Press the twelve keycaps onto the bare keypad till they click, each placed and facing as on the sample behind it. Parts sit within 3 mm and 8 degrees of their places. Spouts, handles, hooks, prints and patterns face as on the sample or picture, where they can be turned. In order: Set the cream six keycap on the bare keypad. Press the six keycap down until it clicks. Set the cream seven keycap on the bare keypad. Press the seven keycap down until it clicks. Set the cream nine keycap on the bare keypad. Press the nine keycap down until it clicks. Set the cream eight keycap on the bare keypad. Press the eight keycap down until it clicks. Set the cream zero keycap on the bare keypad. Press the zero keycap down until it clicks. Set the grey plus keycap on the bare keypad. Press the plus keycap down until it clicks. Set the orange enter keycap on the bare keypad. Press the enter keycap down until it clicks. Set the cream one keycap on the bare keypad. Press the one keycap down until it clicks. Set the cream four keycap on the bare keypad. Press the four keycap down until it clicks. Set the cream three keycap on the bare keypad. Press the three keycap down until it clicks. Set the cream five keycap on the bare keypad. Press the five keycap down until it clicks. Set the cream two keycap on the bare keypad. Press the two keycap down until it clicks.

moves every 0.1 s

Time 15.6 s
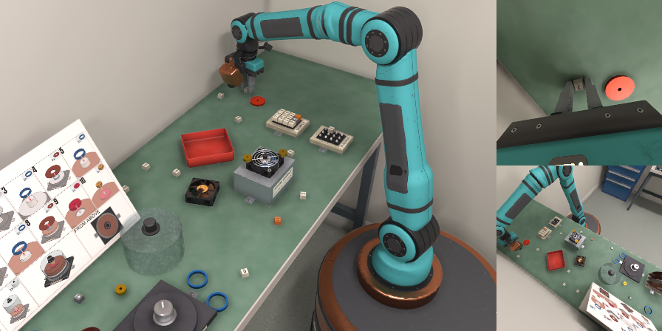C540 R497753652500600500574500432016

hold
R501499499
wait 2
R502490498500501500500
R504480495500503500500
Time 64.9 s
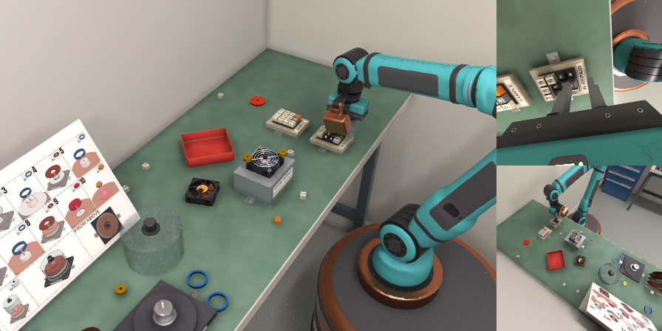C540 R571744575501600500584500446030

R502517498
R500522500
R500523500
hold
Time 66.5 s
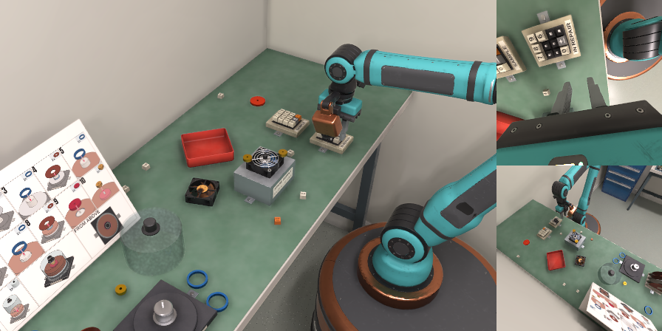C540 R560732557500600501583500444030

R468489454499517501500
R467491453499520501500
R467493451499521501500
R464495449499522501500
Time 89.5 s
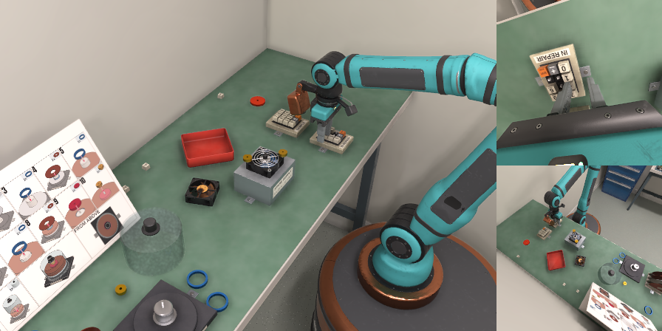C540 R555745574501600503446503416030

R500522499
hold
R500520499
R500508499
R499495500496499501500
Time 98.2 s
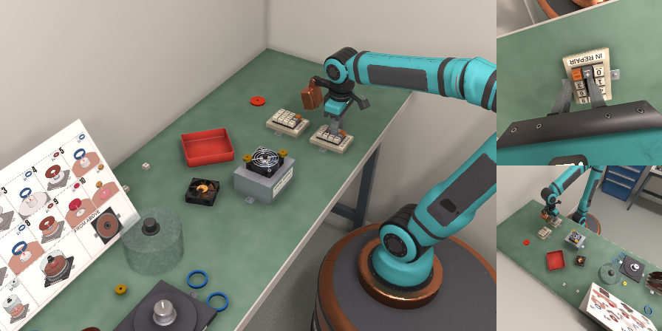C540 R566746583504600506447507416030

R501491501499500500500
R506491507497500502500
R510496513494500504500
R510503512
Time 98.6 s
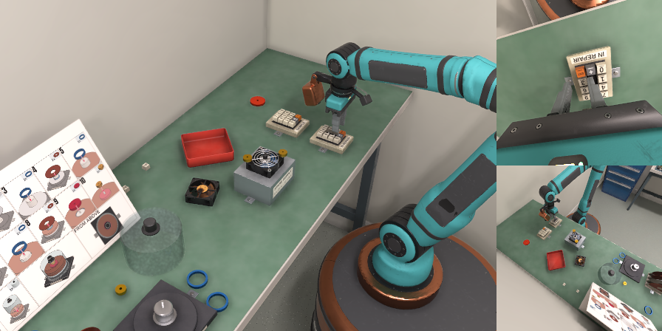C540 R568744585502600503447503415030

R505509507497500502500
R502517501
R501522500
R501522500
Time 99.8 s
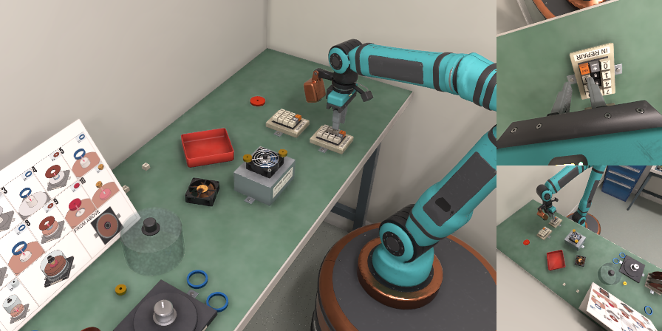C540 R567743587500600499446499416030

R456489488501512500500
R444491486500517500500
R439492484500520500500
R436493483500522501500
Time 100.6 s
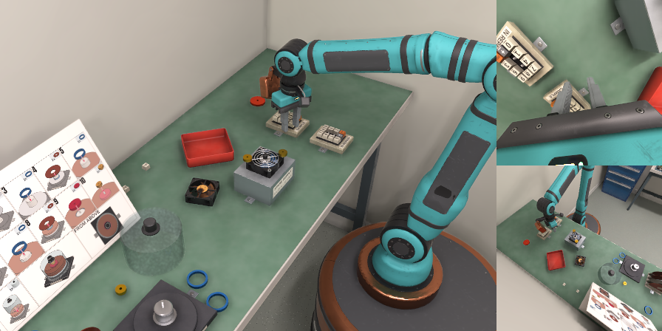C540 R527738576501600500415501448030

R435497483500523501500
R435498483500523501500
R435499483499523501500
R436499483499523501500
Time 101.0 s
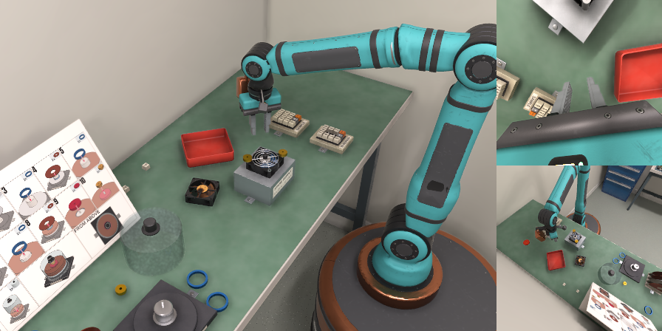C540 R504738570500600501404501473030

R436499484499523501500
R436500484500522501500
R436501484500522501500
R436502483500522500500
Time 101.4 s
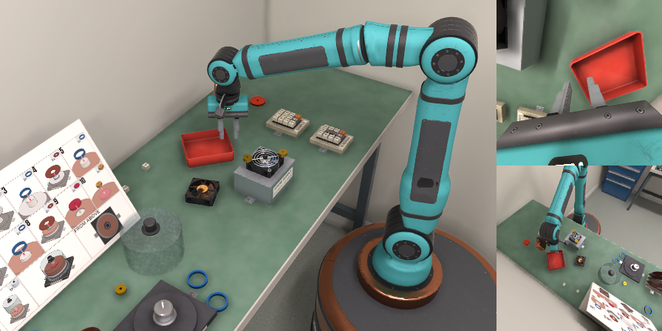C540 R482738564500600501400500500030

R437502483499523500500
R437503484499523500500
R437504484500523501500
R437506484500522501500
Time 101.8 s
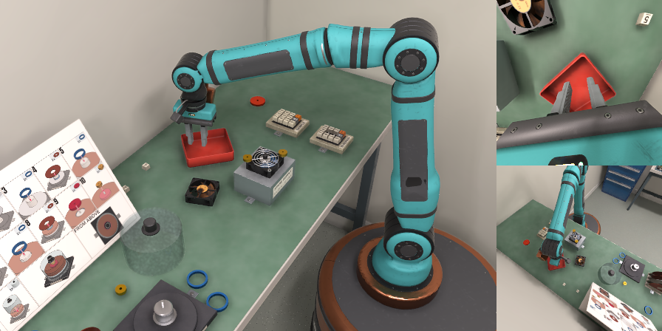C540 R459739558501600500404501528030

R437507484500522501500
R438510484500521501500
R440512485500519501500
R448515487500514501500
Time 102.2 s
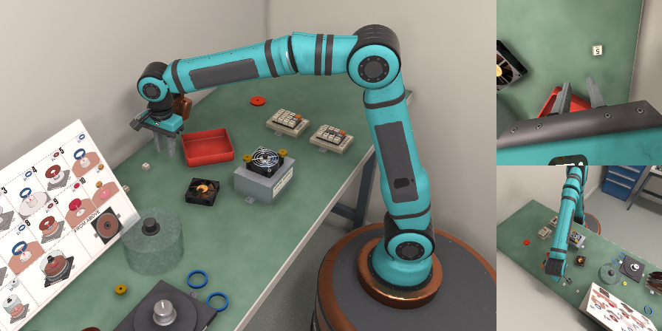C540 R437743552500600501414500551030

R457517489499509501500
R472518493
R485518496
R495514498
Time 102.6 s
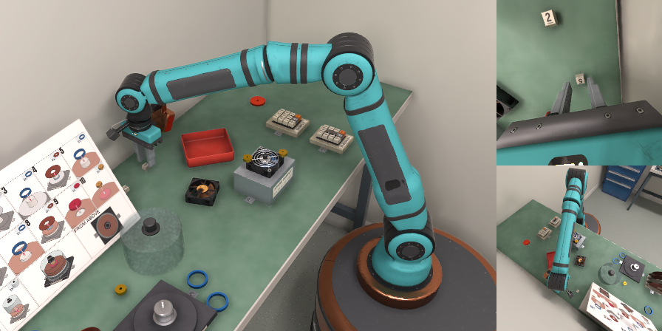C540 R425750549500600500419500558030

R500511499500500500500
hold
R501502500
hold
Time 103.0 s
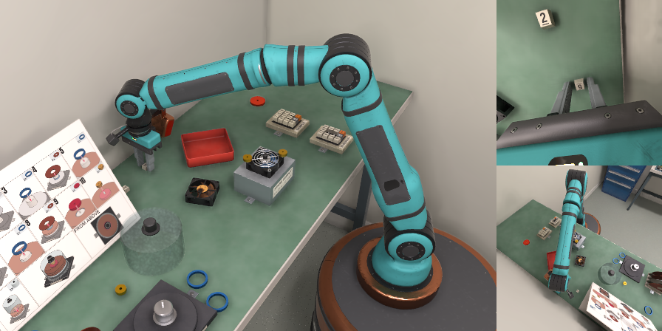C540 R425753549500600500419500558030

hold
hold
hold
R502497500
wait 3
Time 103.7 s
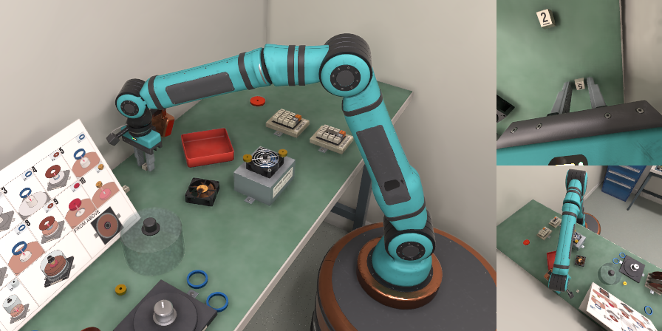C540 R425753549500600500419500558030

hold
R501499501500500500481
hold
hold
R501498500
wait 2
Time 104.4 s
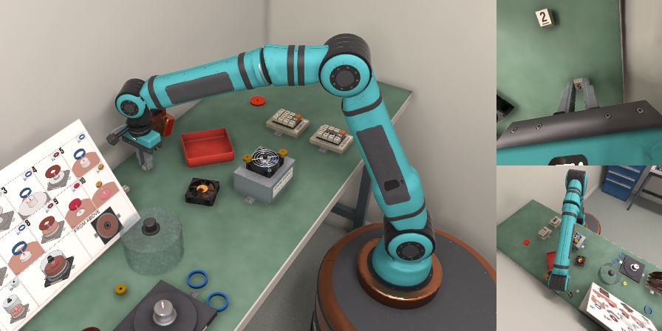C540 R425753549500600500419500558016

R504489500
R508480501500498500500
R522470505500493501500
R538468509500487500500
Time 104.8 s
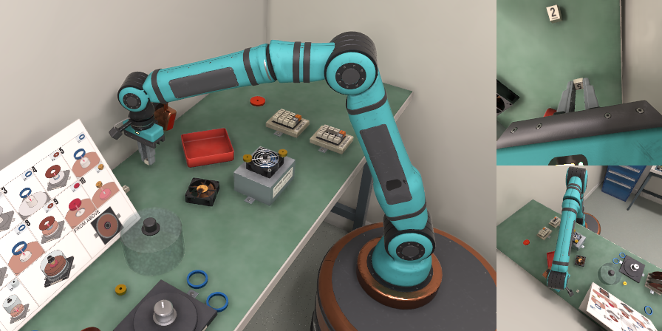C540 R428747550500600500416500554016

R553470512500482500500
R561475513500478500500
R564481514500476500500
R566485514500476500500
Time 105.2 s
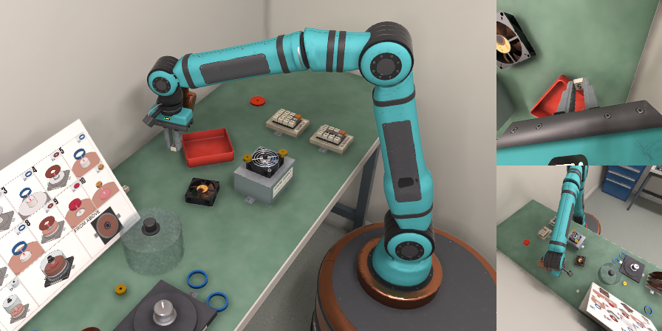C540 R449738555500600500405500530016

R567488515501476500500
R567490515501476500500
R567491515501476499500
R567493515500476499500
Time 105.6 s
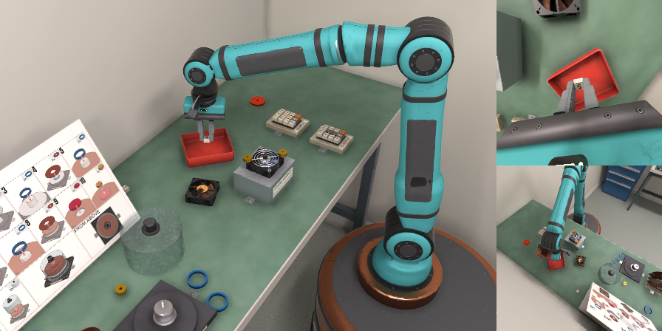C540 R472735560500600500400500502016

R567494515500476499500
R567496515500476500500
R567497515500476500500
R567498515500476500500
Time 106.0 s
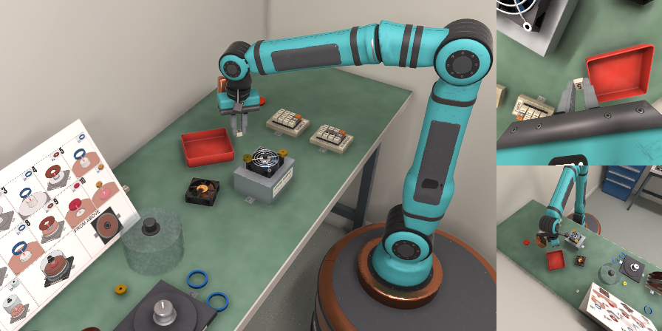C540 R495734566500600500404499473016

R567498515501476500500
R567499515501476499500
R568500515501476499500
R567502515500476499500
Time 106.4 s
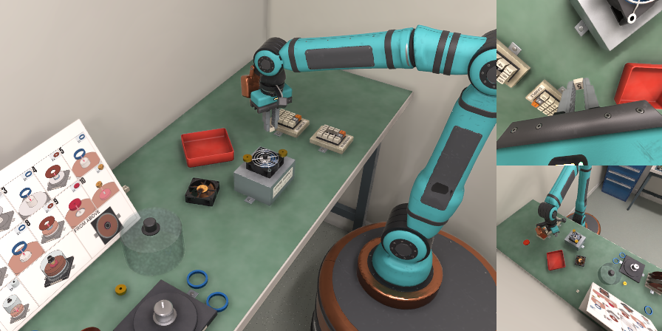C540 R518734572500600500416500446016

R567503515500476500500
R567504514500476500500
R567505514501477500500
R566506514501478499500
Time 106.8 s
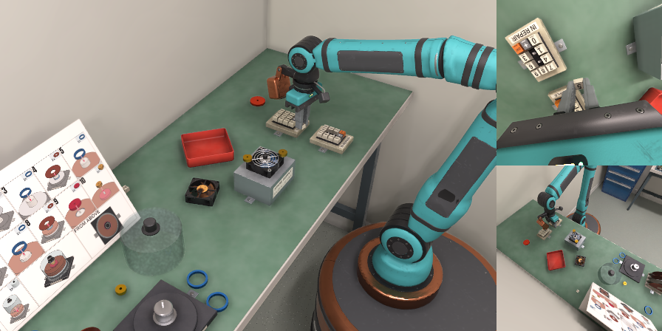C540 R541736577499600500434499424016

R560508513501483499500
R551510512501488499500
R538512509501493499500
R526512506
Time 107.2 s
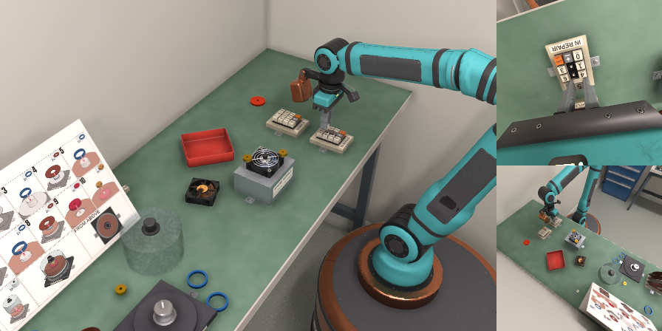C540 R558740581500600500446500416016

R514512503
R506511501
R502509500
R500507500
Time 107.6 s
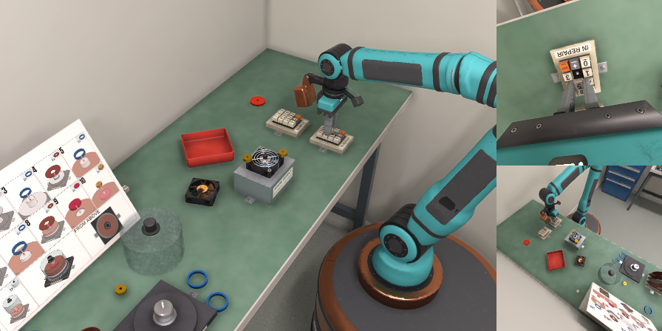C540 R560744582500600500447501415016

R500503500
R500501500
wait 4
R500500499
hold
hold
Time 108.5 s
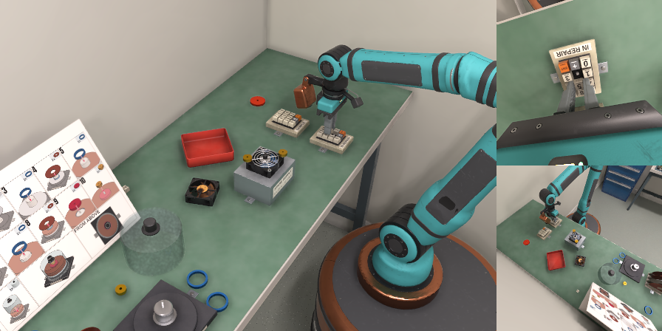C540 R560745582500600501446501416016

R500500499500500500514
hold
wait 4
R500498499
R499496498
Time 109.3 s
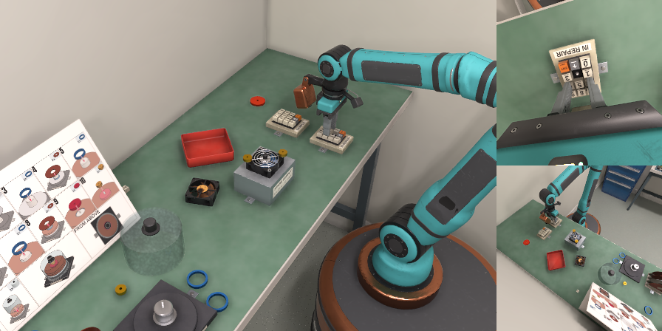C540 R560745582500600501447501416030

R495495492
R492497486
R492502486
R496508492499500501500
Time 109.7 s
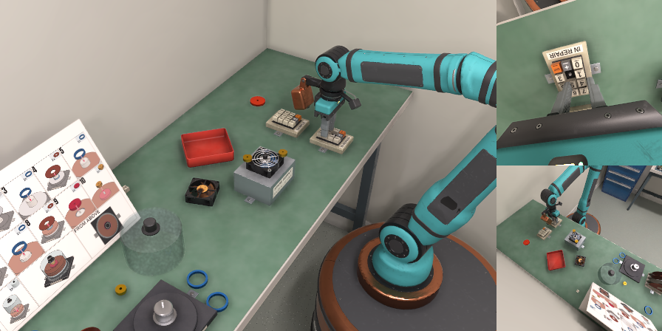C540 R558744578501600501447501415030

R499516498
R500522499
R500523499
hold
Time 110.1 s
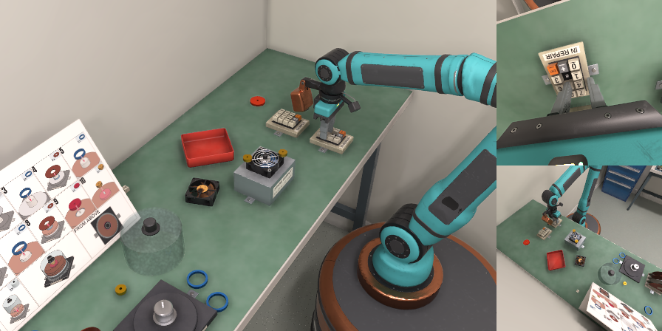C540 R558745578500600502446502416030

hold
hold
R501508499
R500494499
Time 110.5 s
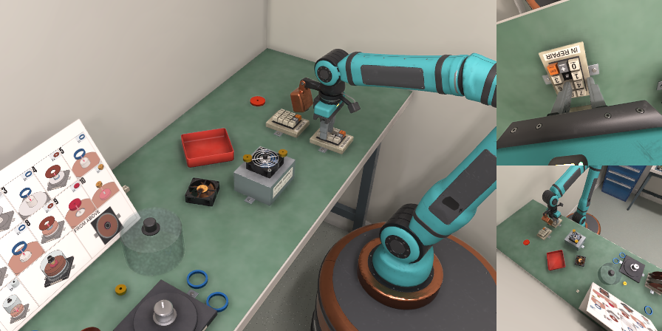C540 R558745578501600503446503416030

R497485498497499501500
R492476496498496501500
R477471491499487500500
R462470486500477500500
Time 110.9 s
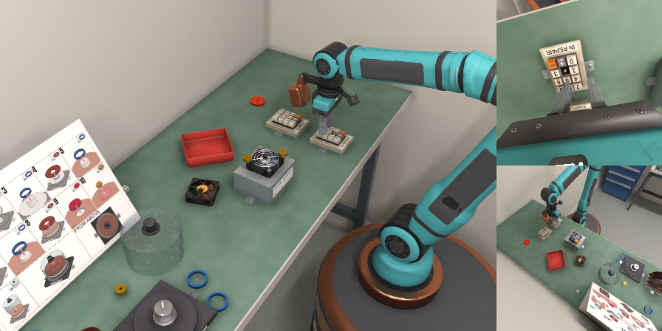C540 R555739577500600500451500413030

R447474482500467500500
R440480479500461500500
R436486477500458500500
R435490476500458500500
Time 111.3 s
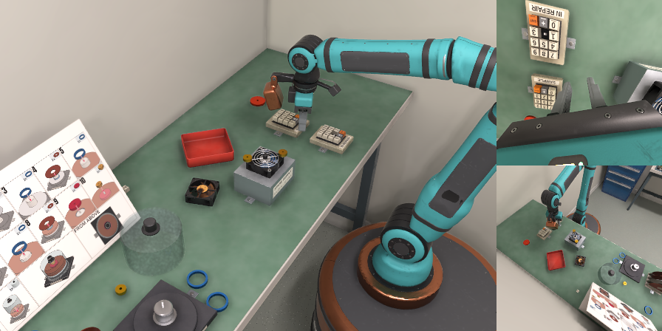C540 R536732570501600501492501400030

R434493476500458501500
R434495476500457501500
R433497476500457501500
R434499476500457501500
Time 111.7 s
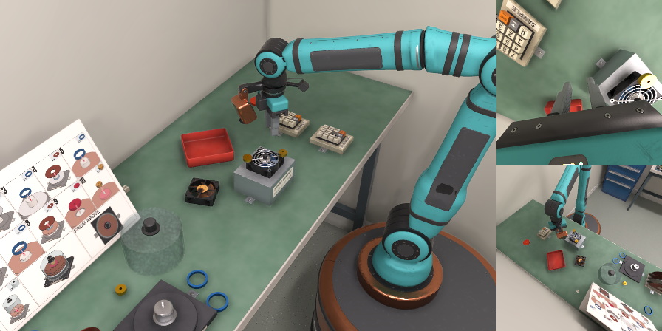C540 R513730561500600502542502409030

R434501476500457501500
R434502476500457501500
R434502476500457501500
R434503477500457501500
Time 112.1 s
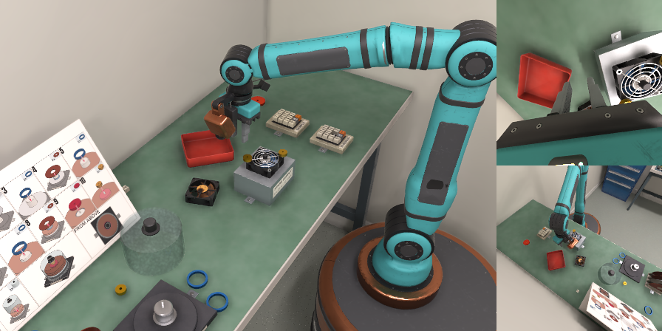C540 R490730553499600502581502441030

R434504477500457501500
R434506477500458502500
R435507477500458502500
R436508477500458502500
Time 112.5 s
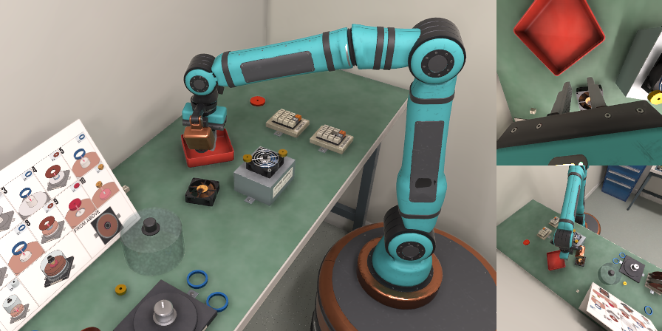C540 R466733544497600501599503489030

R436509477500458501500
R436510477499458501500
R436512477499458501500
R437513478499458501500
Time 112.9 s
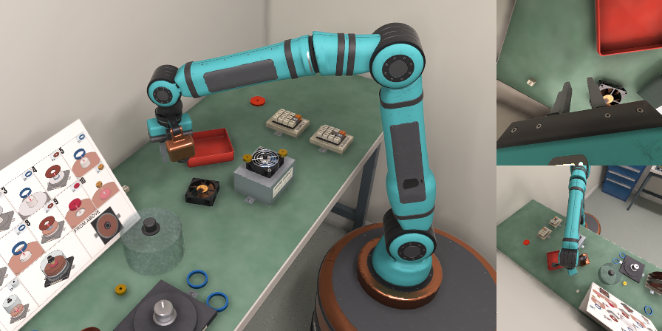C540 R444737536496600498592504539030

R438516478500459501500
R440518478500463501500
R447521480499472501500
R456523484499481501500
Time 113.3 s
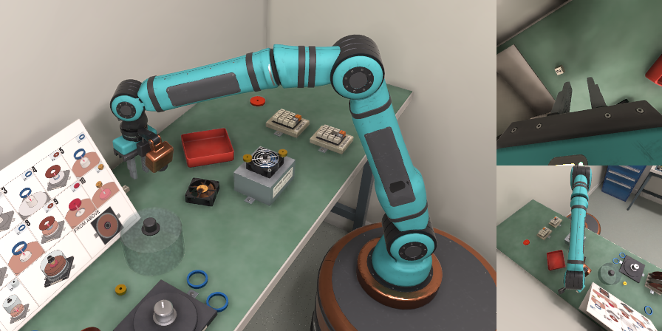C540 R422743528497600497565504576030

R470522490499490501500
R483520494
R493516498
R499512499
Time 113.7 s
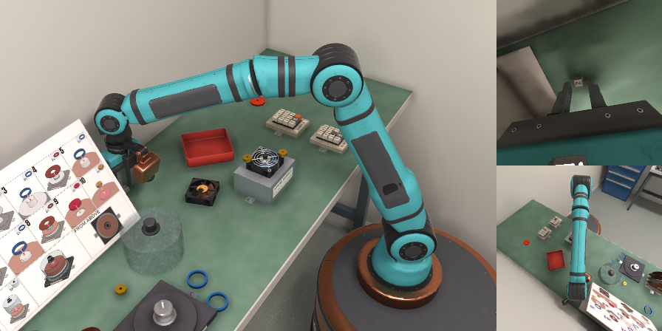C540 R414751525497600495558505581030

hold
hold
hold
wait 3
R502498501
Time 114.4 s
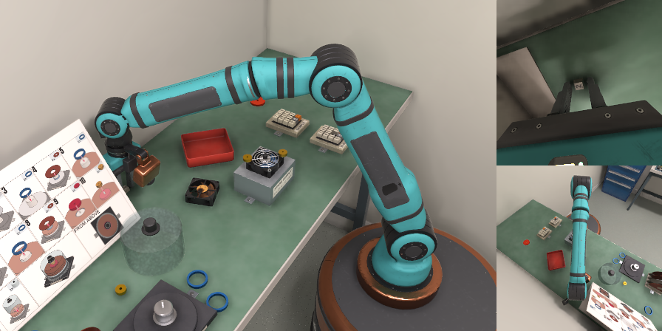C540 R414753525497600495558505581030

hold
hold
hold
hold
R501498500500500500481
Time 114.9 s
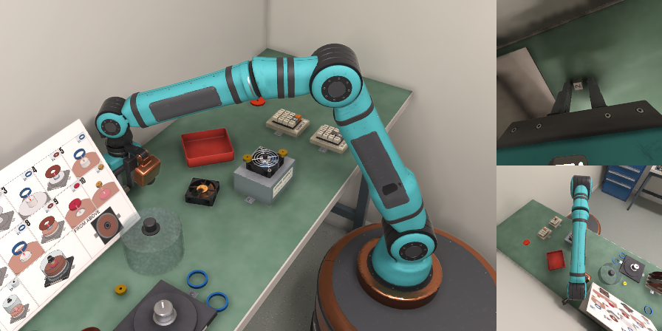C540 R414753525497600495558505581030

hold
hold
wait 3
R504490501
R509480502500502500500
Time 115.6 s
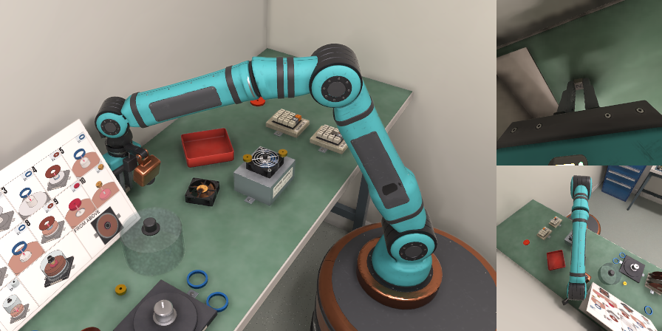C540 R414752525497600495558505581016

R523470508500506500500
R539467513501510500500
R554470518501515500500
R562476520500518500500
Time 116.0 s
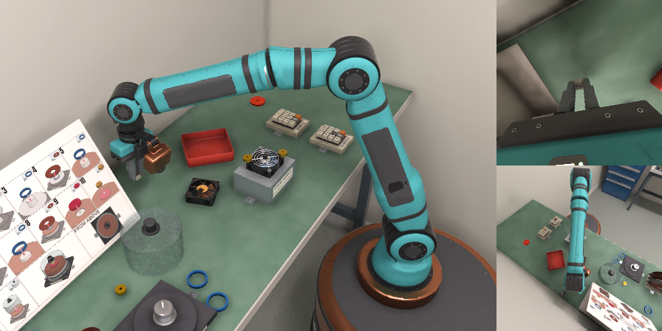C540 R425742529497600496566505575016

R566482522500520500500
R567486523500521500500
R568488523500521499500
R567489522500521499500
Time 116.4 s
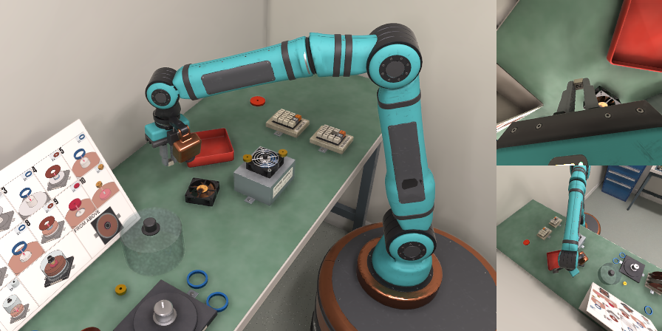C540 R448737537495600497583505556016

R568491523500520499500
R568492522500520500500
R568494523500520500500
R568495523500521499500
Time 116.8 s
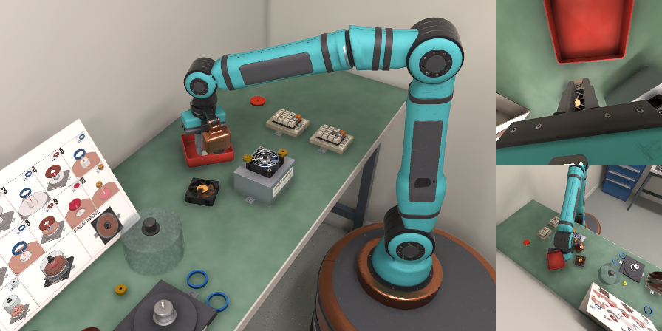C540 R471735546495600498594506534016

R568496523501521499500
R568497523501521499500
R568497523501520499500
R568498523500520499500
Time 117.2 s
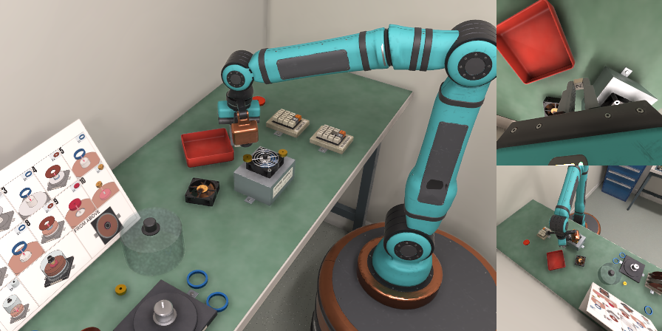C540 R494734554495600500599505509016

R568499523500521499500
R568500523500521500500
R568501523500521500500
R567501523501520500500
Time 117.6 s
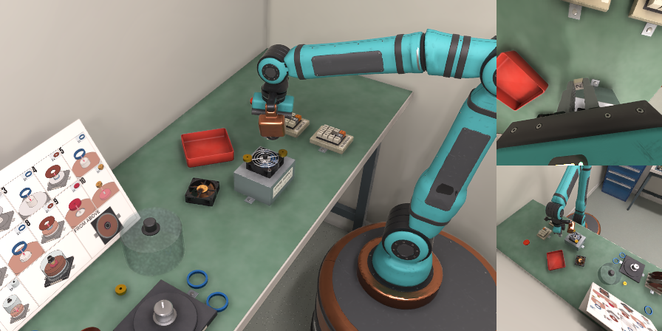C540 R518735562495600500599505484016

R567502523501520499500
R567503523501520499500
R568505523500520499500
R566507522500519499500
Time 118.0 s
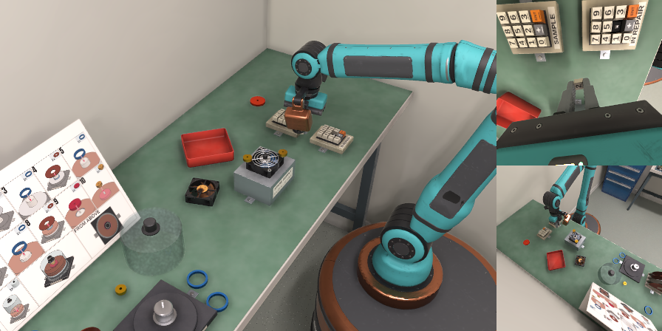C540 R541736571495600501592505461016

R561508521500515499500
R553509518501511499500
R541509514501506499500
R529509510
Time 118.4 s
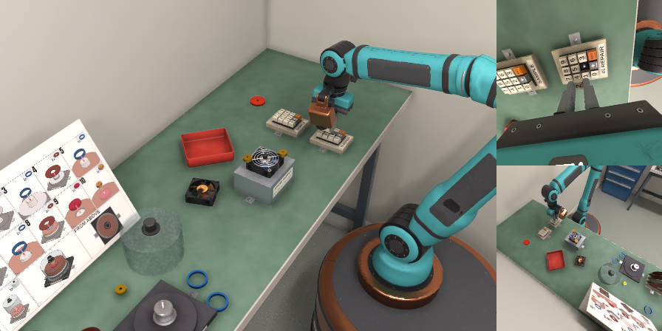C540 R560739577496600501585504447016

R517509506
R508509504
R503506502
hold
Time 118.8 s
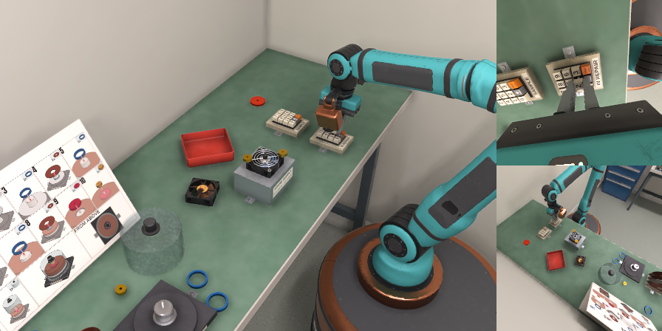C540 R564743579497600502585504447016

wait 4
R500500499
hold
hold
hold
R500501500
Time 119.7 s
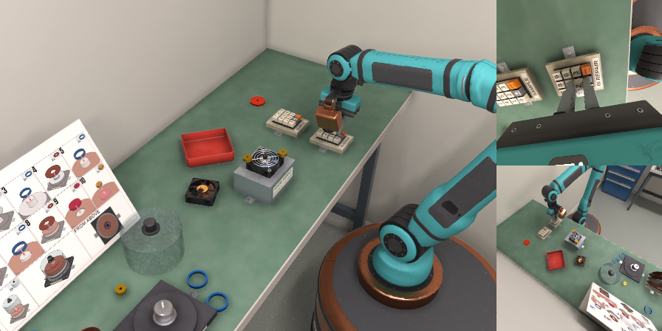C540 R564743579497600502585504447016

R500504500
R500505500
R500504500
R500502500
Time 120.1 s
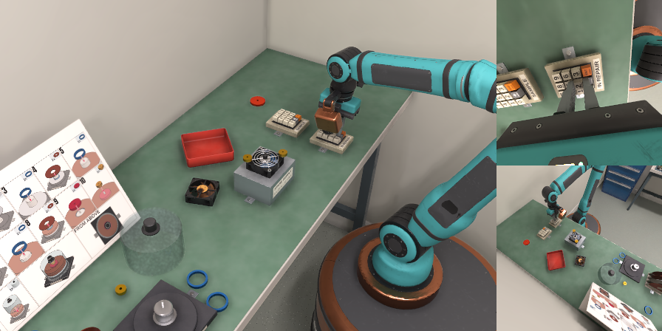C540 R564745579497600502585504447016

hold
hold
hold
R501499499500500500514
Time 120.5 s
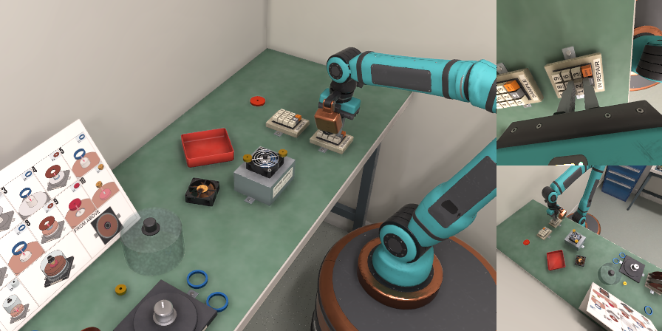C540 R564745579497600502585504447016

hold
hold
R500500500
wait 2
R500498500
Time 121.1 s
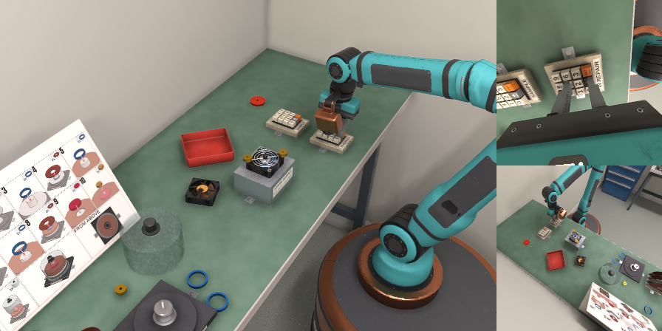C540 R564745579497600502585504447030

R501496499
R508496495499500498500
R515498491498500497500
R514503491
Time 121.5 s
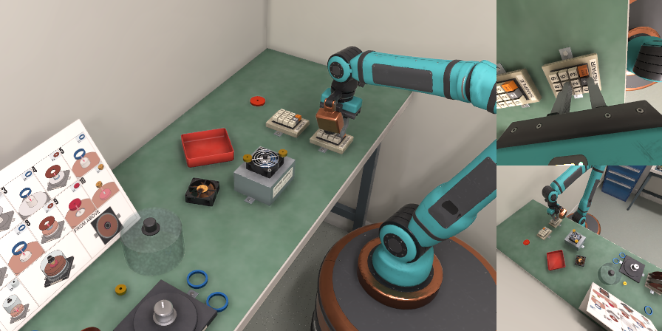C540 R566744578499600501585502447030

R508508495
R503516498
R501522500
R501523500
